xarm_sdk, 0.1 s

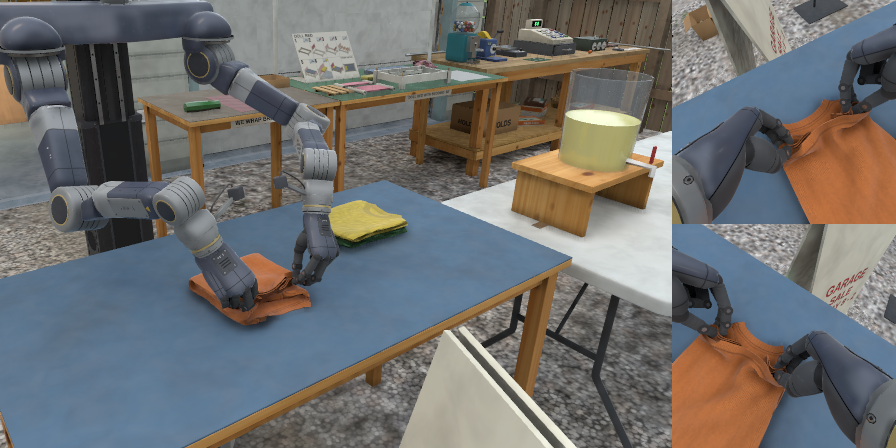R 598 -61 46, -32 30 -90, 95 14 -29, 0, tips 17 43 122, 24 54 125, 5 51 123, -10 43 56, -22 42 51. L 598 77 46, -32 -30 -90, -95 13 29, 0, tips 16 -45 121, 24 -56 125, 6 -56 124, -10 -43 56, -22 -42 51. Base. Camera 1415 -600 639, -66 63 -41, 68 73 3
right.set_servo_cartesian([597.8, -61.2, 46.1, -162.2, -19.3, 92.1])
right.set_gripper_position(0)
right.move_thumb(17.4, 43.3, 122.3)
right.move_index(23.5, 54.2, 125.4)
right.move_middle(4.7, 51.2, 123.0)
right.move_ring(-10.4, 42.8, 55.9)
right.move_little(-21.9, 42.1, 51.2)
left.set_servo_cartesian([598.3, 77.0, 45.9, 162.0, -18.9, -91.9])
left.set_gripper_position(0)
left.move_thumb(16.0, -45.1, 121.4)
left.move_index(24.3, -56.4, 124.6)
left.move_middle(5.6, -55.6, 123.9)
left.move_ring(-10.2, -43.3, 55.9)
left.move_little(-21.9, -41.6, 51.2)
base.move(0.0, 0.0, 0.0)

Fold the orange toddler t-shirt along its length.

right.set_servo_cartesian([593.5, -61.5, 47.0, -162.2, -19.3, 92.2])
right.move_thumb(18.6, 66.9, 110.1)
right.move_index(20.6, 39.1, 118.2)
right.move_middle(5.0, 43.3, 118.4)
right.move_ring(-10.6, 43.1, 55.7)
right.move_little(-21.3, 41.4, 51.4)
left.set_servo_cartesian([593.7, 77.0, 46.1, 161.9, -19.0, -91.9])
left.move_thumb(18.3, -65.3, 110.9)
left.move_index(20.9, -43.3, 118.8)
left.move_middle(5.2, -43.8, 117.8)
left.move_ring(-10.3, -43.6, 55.6)
left.move_little(-21.4, -41.0, 52.0)
base.move(4.8, 0.0, 0.0)
